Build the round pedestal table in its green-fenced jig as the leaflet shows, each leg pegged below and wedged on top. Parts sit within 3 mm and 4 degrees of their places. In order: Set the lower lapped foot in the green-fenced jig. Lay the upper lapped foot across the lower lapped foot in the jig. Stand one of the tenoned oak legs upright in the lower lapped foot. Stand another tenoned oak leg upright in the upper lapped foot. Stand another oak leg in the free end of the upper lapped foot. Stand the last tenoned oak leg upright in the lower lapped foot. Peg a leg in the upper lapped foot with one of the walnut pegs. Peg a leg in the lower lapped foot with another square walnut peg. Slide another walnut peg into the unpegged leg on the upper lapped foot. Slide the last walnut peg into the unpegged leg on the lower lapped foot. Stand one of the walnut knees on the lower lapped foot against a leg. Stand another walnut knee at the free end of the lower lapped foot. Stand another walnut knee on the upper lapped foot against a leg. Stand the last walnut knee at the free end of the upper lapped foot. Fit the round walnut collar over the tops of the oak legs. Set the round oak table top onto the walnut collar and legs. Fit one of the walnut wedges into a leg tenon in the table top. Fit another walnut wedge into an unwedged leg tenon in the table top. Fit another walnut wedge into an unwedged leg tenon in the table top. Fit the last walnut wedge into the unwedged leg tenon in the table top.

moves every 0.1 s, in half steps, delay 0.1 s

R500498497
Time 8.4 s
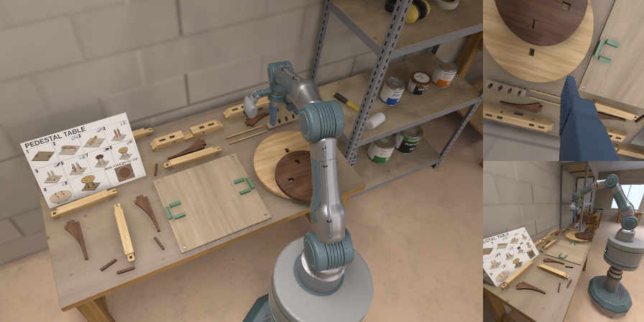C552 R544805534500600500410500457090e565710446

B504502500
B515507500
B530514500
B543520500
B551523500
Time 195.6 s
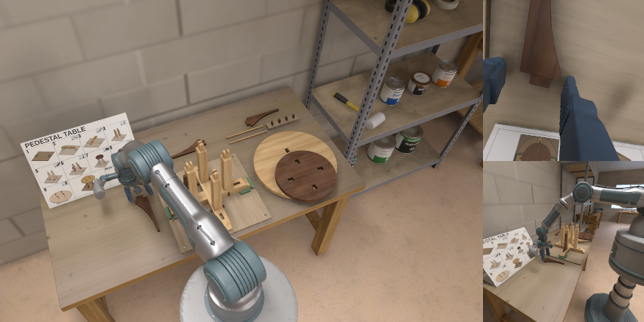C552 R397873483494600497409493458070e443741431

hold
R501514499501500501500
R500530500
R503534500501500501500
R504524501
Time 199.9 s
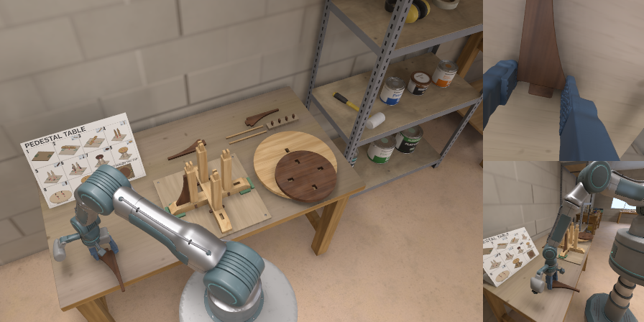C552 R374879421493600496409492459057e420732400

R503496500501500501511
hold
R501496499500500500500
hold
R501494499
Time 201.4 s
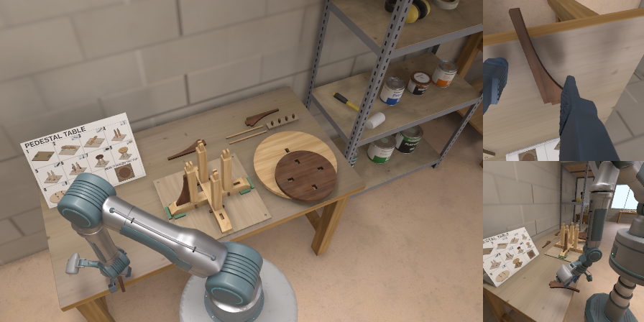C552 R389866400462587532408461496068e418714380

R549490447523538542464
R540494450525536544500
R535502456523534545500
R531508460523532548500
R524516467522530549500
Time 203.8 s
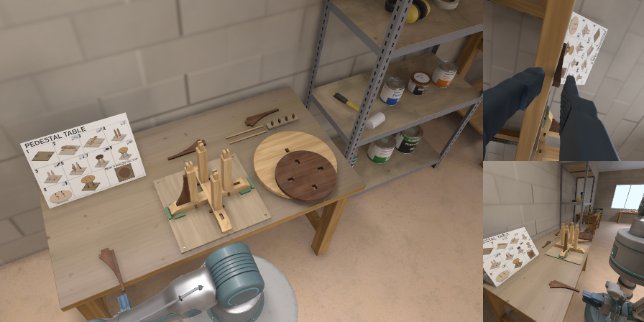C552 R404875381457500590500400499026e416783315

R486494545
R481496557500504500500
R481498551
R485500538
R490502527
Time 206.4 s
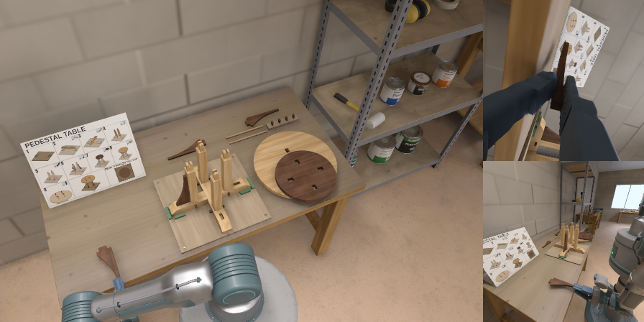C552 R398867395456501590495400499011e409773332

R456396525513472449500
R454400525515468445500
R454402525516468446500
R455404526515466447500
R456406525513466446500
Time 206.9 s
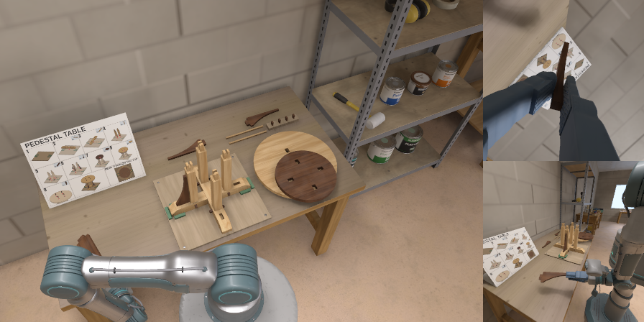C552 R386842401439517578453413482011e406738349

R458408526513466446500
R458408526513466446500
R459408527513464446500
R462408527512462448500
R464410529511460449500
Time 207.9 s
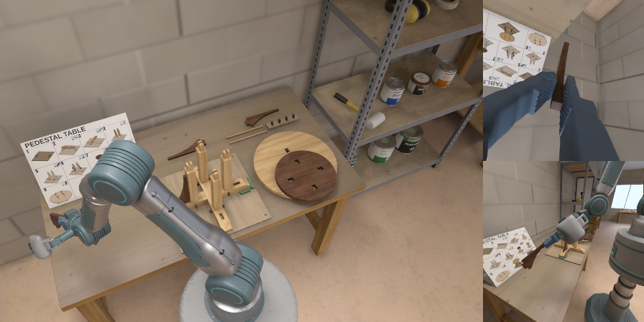C552 R365797416437565543434485426011e450672372

R493470507503484486500
hold
hold
hold
hold
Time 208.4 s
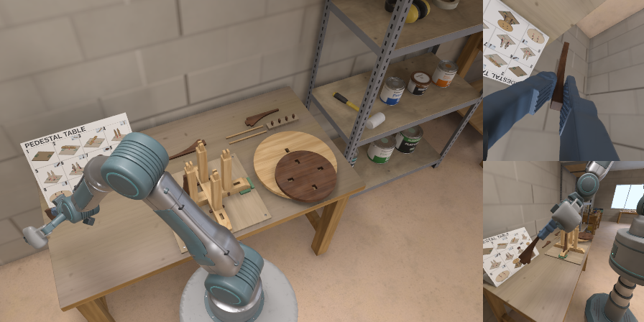C552 R363790418441572536443495418011e456668372

hold
hold
R504496499
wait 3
B501498500
B502492500
B504484500
R507496501 B507475500
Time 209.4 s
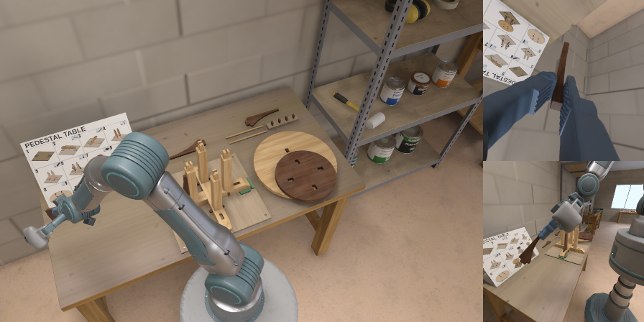C552 R363790419441572537443495418011e457668373

B510466501
B512458501
B513451500
B515446500
B517440501
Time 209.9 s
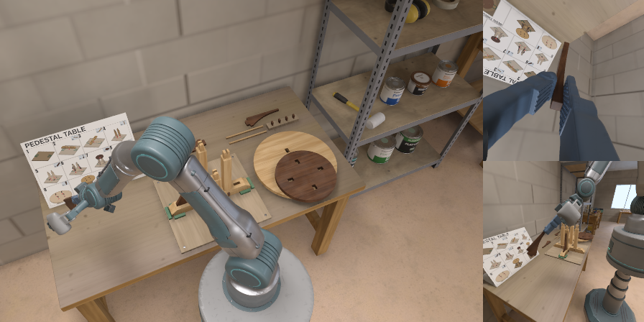C552 R378790431441572537443495418011e471668386

B518436501
B519432500
B519430500
B520428501
B520429501
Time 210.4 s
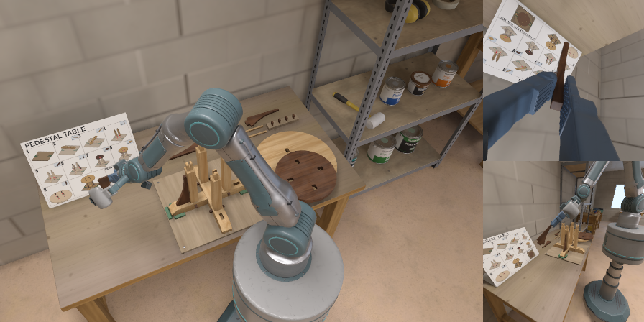C552 R404790454440572536443495418011e497668409

B519430500
B518433500
B518436501
B517441501
B515446500
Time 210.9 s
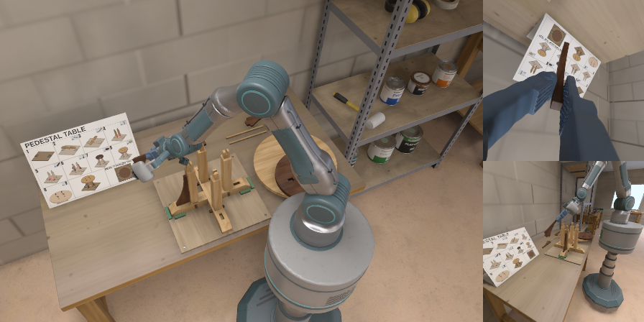C552 R431790479440572536444495418011e524668433

B513453500
B511460500
B509468500
B507476500
B504485501
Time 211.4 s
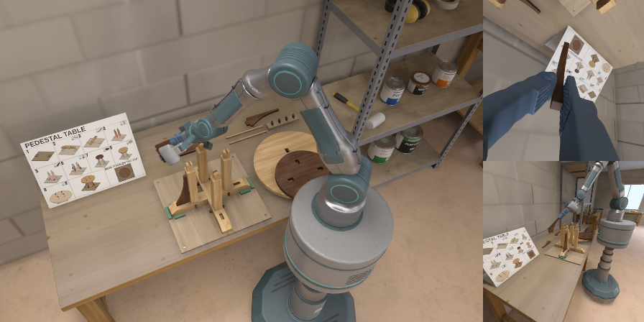C552 R449790495440572536444494418011e542668450

hold
hold
hold
hold
hold
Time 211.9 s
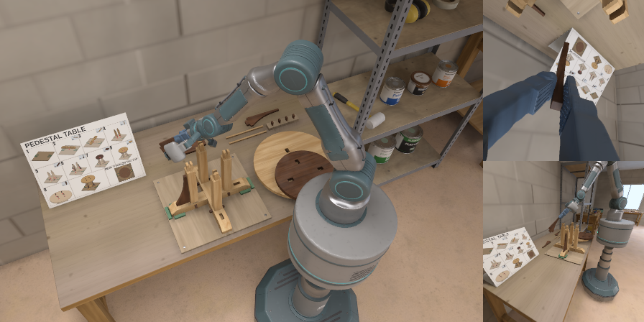C552 R451790497440572536444495418011e545668452

hold
hold
hold
R523502517501492490500
R544510538504482479500
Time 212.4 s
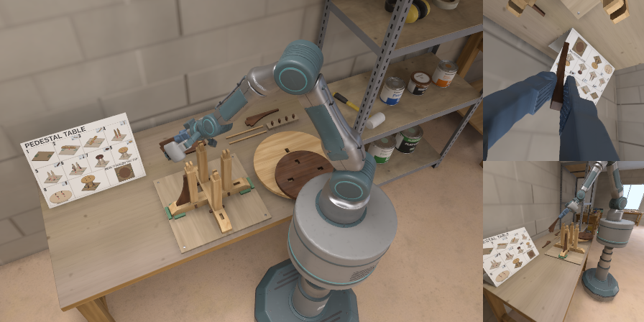C552 R452790497441572536444495417011e545668452

R569516559505472469500
R586524567507466462500
R596530562505462460500
R601536554504460462500
R608546538501458462500
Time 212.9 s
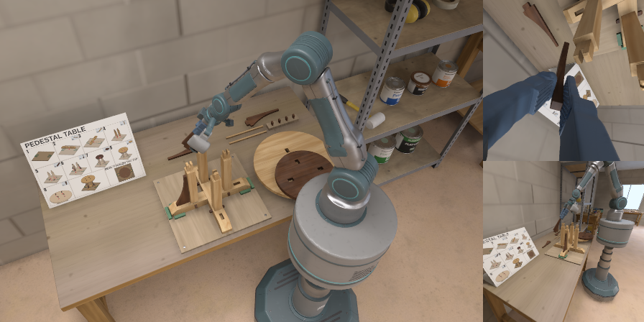C552 R470796512456586525471512405011e550667460

R615554523498456459500
R615560497495452459500
R609564475492450462500
R588570449492452465500
R567572431491456469500
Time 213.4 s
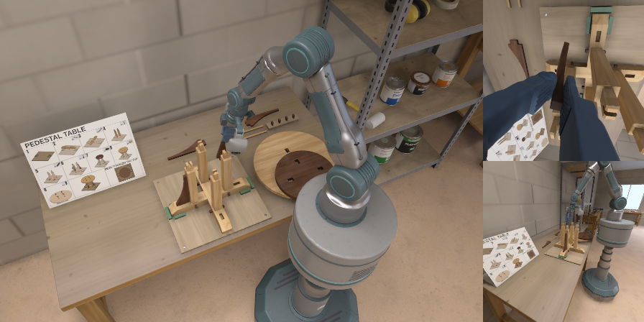C552 R498811513481598507518511402011e553670470

R544560429491462475500
R525544440493472482500
R511524463496486490500
R504508484
R503498497500498500500
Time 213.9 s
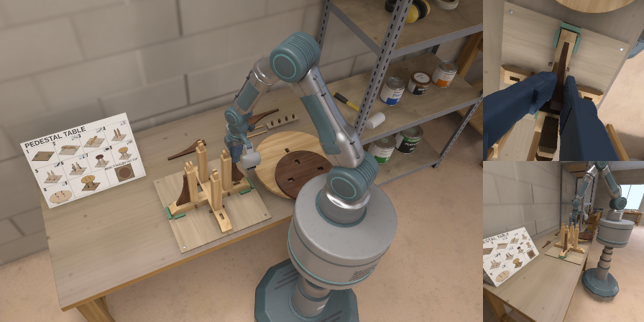C552 R505823499497600499542501409011e545675471

hold
R503496500500500500500
R501498499
R499508499
R497520497499502501500
R499522499
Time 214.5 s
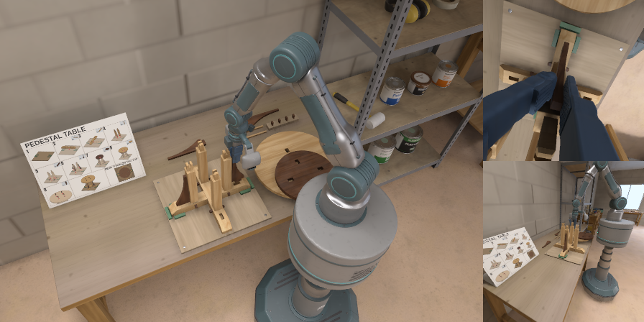C552 R505824499497600499543500410011e544676471

R501518499499500501500
R504518499
R504520499
R503516500
R501506499
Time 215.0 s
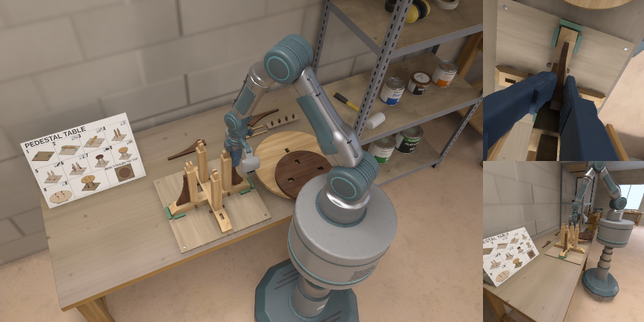C552 R505830499496600498542500409011e540680474

hold
hold
R503496500500500500513
hold
hold
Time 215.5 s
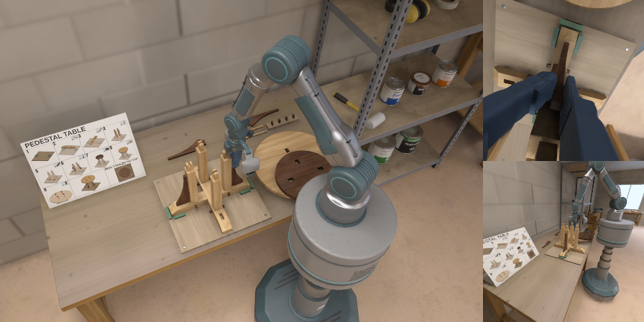C552 R504831499496600498542500409011e540680475

hold
R503496497
R506478497
R507454498
R509450517
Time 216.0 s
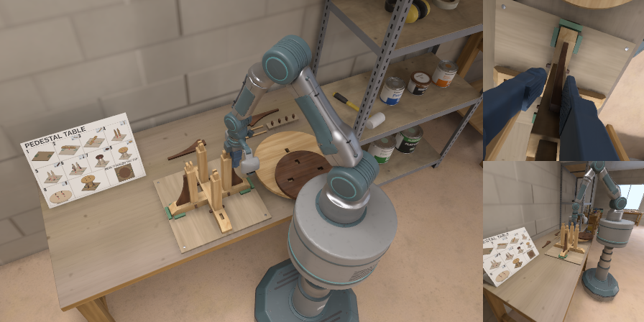C552 R505830499496600498542500409024e540679474

R509466542497498500500
R501502574494496497500
R489536595493494499540
R477562601493494499540
R470568599494496497540
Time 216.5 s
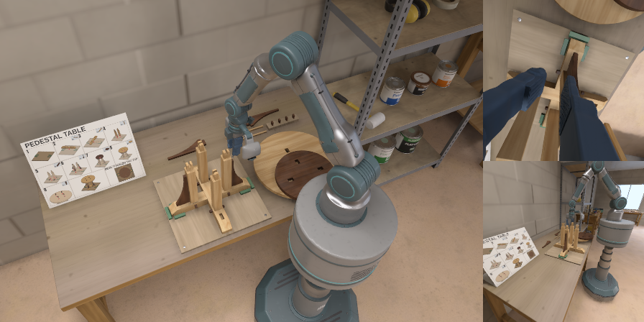C552 R505826512497600494545496411024e543681481

R463568592497496497536
R456570588499496499500
R446572581
R439576577501502499500
R433576572503504497500
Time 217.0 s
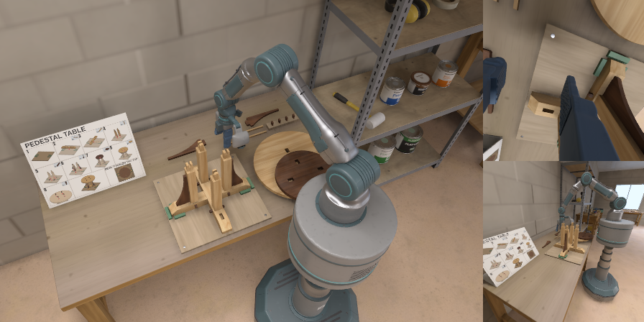C552 R494845536500599490548491413070e535706498

R429576567506504497500
R426576562507506498500
R426574559507506498500
R438564549507504498500
R452550537507504501500
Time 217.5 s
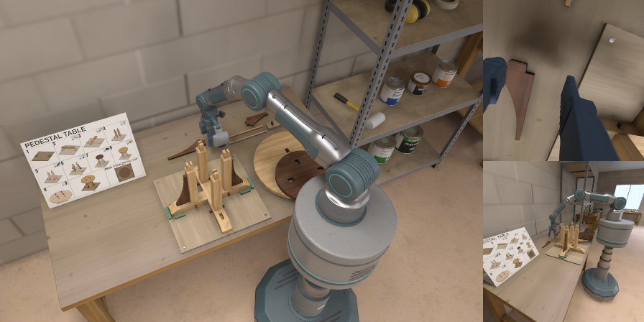C552 R476865554503600491543491410070e525741505

R472526520
R489508506
hold
hold
hold
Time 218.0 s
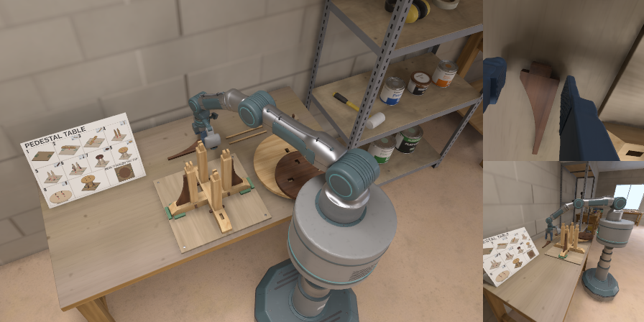C552 R469873560503600494542493409070e524758505

hold
R501496499
hold
R501496499
hold
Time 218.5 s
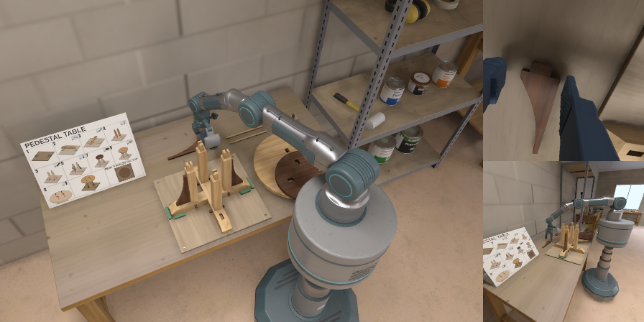C552 R469873560503600494542494409070e524758505

hold
hold
R503514497
R503532497501500499500
R503538497
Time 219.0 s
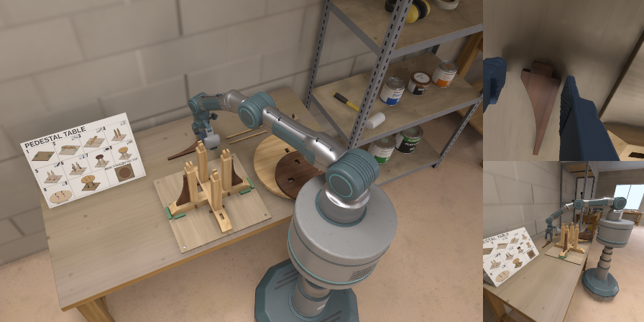C552 R469875560503600494542494409070e524759505

R501526499
R503510500
R504502499
hold
hold
R504498499500500500482
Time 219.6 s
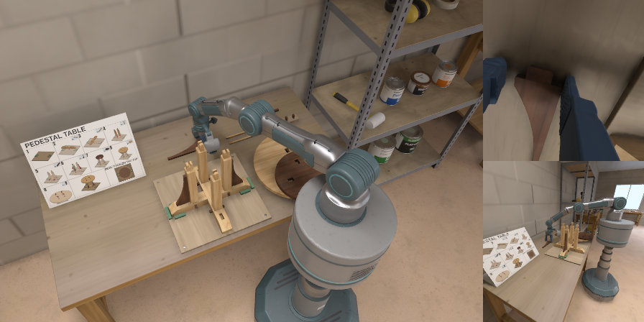C552 R468880560504600495542494409070e524768504

hold
hold
hold
hold
R504498499500500500491
hold
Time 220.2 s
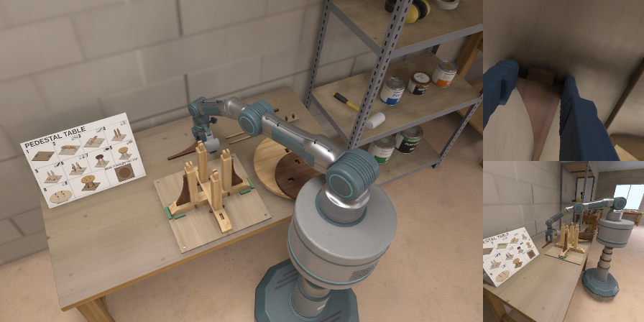C552 R468880560504600495542494409057e524768504

hold
hold
R504476496
R498456493500496500500
R470442476501484501500
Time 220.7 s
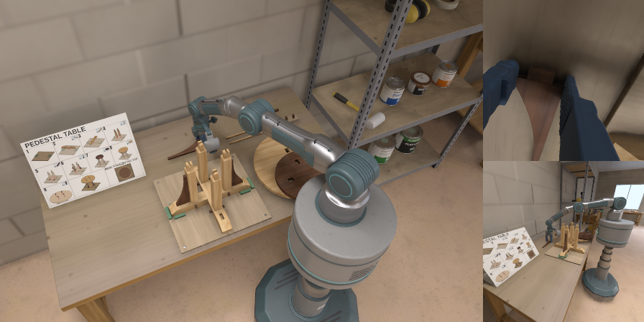C552 R468878560504600495542494410057e524767504

R439450454501472501500
R416462437503464500500
R409470430503460500500
R410476423503458503500
R414478419503456503500
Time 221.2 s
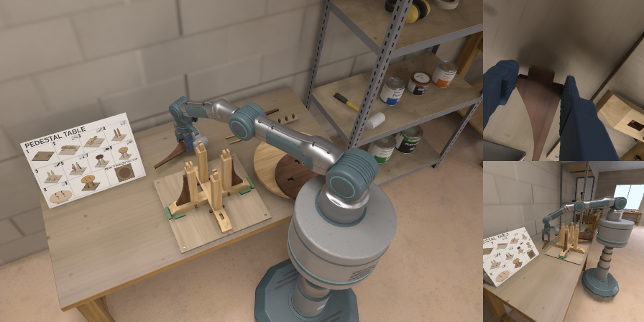C552 R449868547505600498566495425057e516764496

R421480412503456503500
R428484405503454503500e474562441
R436482399501452501500e477536441
R448490390500452500500e474518441
R453490387500452500500e468500441
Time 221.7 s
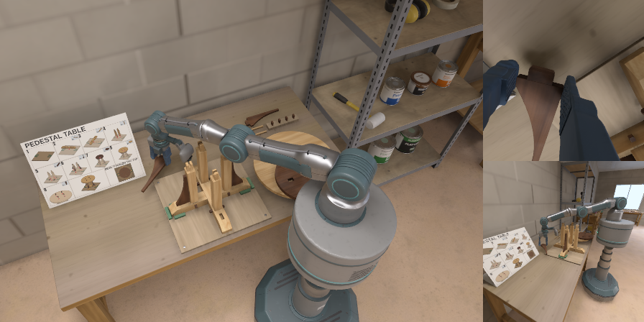C552 R428864524504600502591497458057e508776480

R459492385500452497500e475498440
R466494383500452497500e474506438
R470496382500450497500e474500438
R476498382499450496500e481488439
R486504380499452496500e475480440
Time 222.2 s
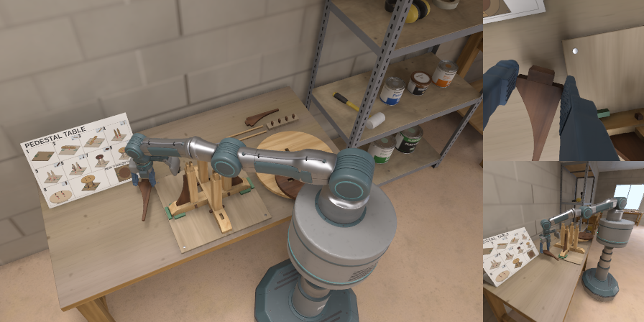C552 R416864494506600504600494502057e501775464

R497508388499454496500
R507508395497456497500
R520518396496454496500
R525524391497452497500
R531530388499450499500
